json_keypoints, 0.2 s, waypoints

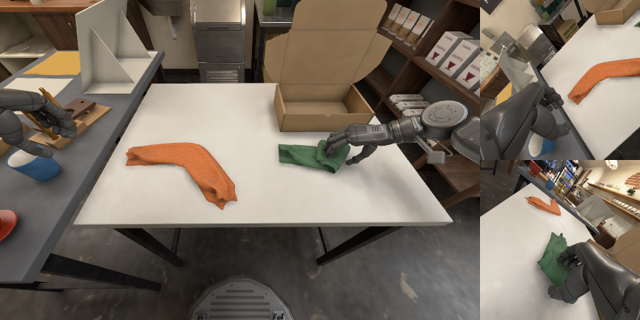R 497 -300 -5, 7 24 -97, 28 93 25, 53, tips 15 13 124, 21 81 125, 4 81 125, -13 82 122, -28 84 109. L 398 361 163, 0 0 -100, -98 21 0, 39, tips 15 -20 124, 21 -74 125, 4 -73 126, -13 -74 122, -27 -76 109. Base. Head 0 43. Camera 146 0 422, 62 0 -78, 0 -100 0
{"right": {"points": [487.7, -328.9, 111.2, 486.3, -333.9, -14.1, 506.8, -266.5, 4.1], "thumb": [14.9, 13.1, 124.4], "index": [21.2, 80.7, 125.4], "middle": [4.3, 80.9, 125.4], "ring": [-12.6, 81.5, 121.5], "little": [-27.9, 83.8, 109.4]}, "left": {"points": [397.1, 361.3, 283.3, 368.9, 367.3, 163.2, 426.2, 355.3, 163.4], "thumb": [15.1, -19.9, 124.3], "index": [21.1, -73.6, 125.1], "middle": [4.0, -73.3, 125.6], "ring": [-12.6, -73.7, 121.7], "little": [-27.5, -76.1, 109.2]}, "base": [0.0, 0.0, 0.000], "head": [0.001, 0.752]}

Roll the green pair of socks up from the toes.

{"right": {"points": [487.7, -329.0, 108.9, 488.7, -327.0, -15.2, 506.4, -268.6, 2.1], "thumb": [14.9, 18.6, 124.4], "index": [21.2, 75.7, 125.4], "middle": [4.3, 75.9, 125.4], "ring": [-12.6, 76.4, 121.5], "little": [-27.9, 79.7, 109.4]}, "left": {"points": [397.4, 361.4, 283.2, 369.1, 367.3, 163.1, 426.4, 355.3, 163.3], "thumb": [15.2, -20.0, 124.3], "index": [21.0, -73.2, 125.2], "middle": [3.7, -73.7, 125.0], "ring": [-12.1, -74.3, 121.3], "little": [-27.1, -76.2, 109.1]}}
